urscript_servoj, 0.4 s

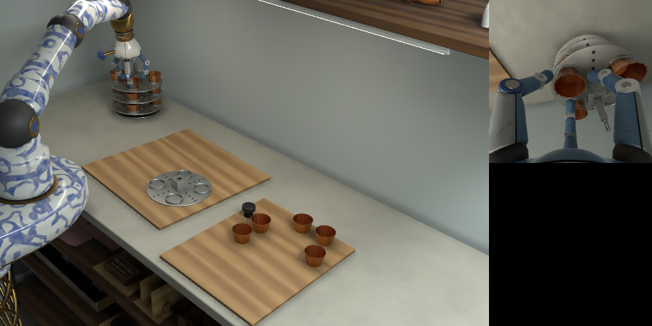R joints -37 63 -15 37 11 73 -20, 636 350 144, 13 3 -99, 66 75 11, 60, tips 0 -38 146, 33 19 146, -33 19 146. Torso joints 573. Base. Camera -446 -1212 917, 63 59 -50, 70 -71 4
servoj([-0.6439, 1.1046, -0.2582, 0.6527, 0.1986, 1.2671, -0.3507])
rq_move(147)
set_thumb([0.000, -0.038, 0.146])
set_index([0.033, 0.019, 0.146])
set_middle([-0.033, 0.019, 0.146])
set_torso([0.573])
set_base([0.000, 0.000, 0.0000])

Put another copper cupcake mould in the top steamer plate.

servoj([-0.6242, 0.9138, -0.3035, 0.9533, 0.2191, 1.1705, -0.4584])
set_index([0.033, 0.018, 0.146])
